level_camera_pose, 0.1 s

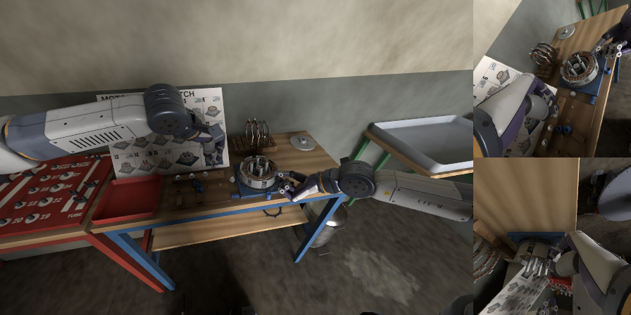R 133 409 380, -82 2 58, -6 99 -12, 0, tips 16 38 124, 17 52 126, 6 45 63, -10 43 56, -22 42 51. L -64 328 372, 0 100 1, -53 0 -85, 2, tips 15 -34 125, 16 -59 125, 7 -44 75, -10 -40 66, -21 -39 60. Base. Camera 1306, 0 65 76, 100 0 0
R533602345418502558494599488000t500500500i500500500m500500500r500500500l500500500 L484582343500600501447500415002t500500500i500500500m500500500r500500500l500500500 B500500500

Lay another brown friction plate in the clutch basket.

R534602345t500498500i500502500 L484582343500600501447501415002l500500501
